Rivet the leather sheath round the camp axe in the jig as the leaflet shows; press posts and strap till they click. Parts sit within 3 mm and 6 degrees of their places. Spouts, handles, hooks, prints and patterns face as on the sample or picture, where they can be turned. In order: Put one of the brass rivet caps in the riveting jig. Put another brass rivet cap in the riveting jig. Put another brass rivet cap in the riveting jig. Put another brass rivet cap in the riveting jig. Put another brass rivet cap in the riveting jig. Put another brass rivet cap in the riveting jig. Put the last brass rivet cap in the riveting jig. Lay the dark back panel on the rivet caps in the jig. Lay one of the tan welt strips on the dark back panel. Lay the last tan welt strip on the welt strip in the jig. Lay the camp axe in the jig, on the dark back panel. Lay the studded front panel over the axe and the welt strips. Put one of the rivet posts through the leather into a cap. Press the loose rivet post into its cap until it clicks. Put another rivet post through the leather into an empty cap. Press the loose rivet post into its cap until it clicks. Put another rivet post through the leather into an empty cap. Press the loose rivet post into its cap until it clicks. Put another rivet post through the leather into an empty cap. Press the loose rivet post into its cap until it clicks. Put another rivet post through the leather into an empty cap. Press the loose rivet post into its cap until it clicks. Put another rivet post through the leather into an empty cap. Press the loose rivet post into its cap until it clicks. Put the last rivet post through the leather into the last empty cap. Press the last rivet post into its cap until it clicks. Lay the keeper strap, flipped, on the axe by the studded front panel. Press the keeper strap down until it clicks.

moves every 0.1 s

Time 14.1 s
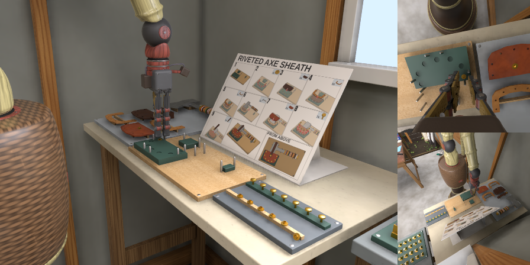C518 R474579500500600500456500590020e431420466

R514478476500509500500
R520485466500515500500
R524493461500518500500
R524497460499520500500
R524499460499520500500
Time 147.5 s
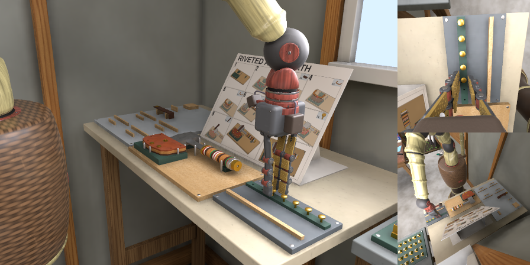C518 R542584418500600501417500444020e468441423

hold
hold
hold
hold
hold
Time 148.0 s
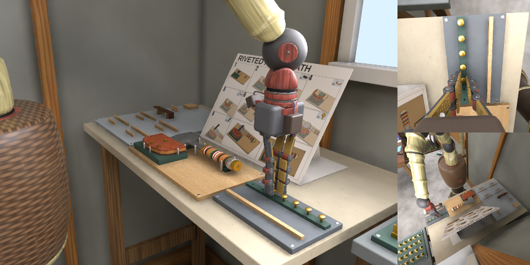C518 R542584418500600500417500444010e468441423

hold
R499492500
R498485501
R495475504
R489469508
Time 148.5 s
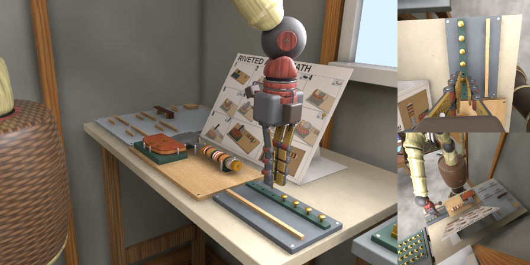C518 R541577419501600500417501444010e465437423

R479469518
R468476527
R462486533
R460493535
R459498536
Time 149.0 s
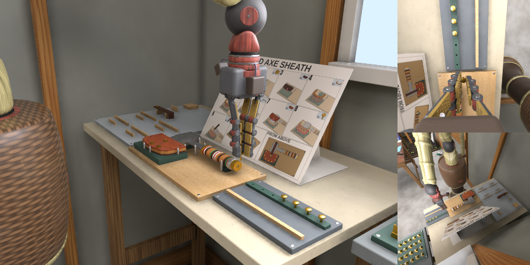C518 R523569435501600500417501444010e452425431

R458499536
R458498536
R458498535
R459498535
R459499536
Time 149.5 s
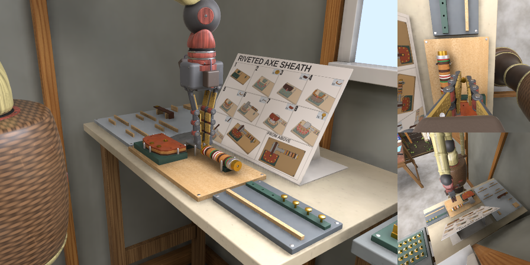C518 R502569454501600500417501444010e440418440

R459498537
R459498536
R459499536
R459499536
R459499535
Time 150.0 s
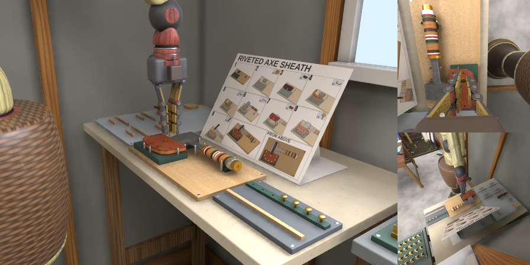C518 R480569474501600499417501444010e428414449

R460500534
R465504530
R473508524
R483510515
R491510507
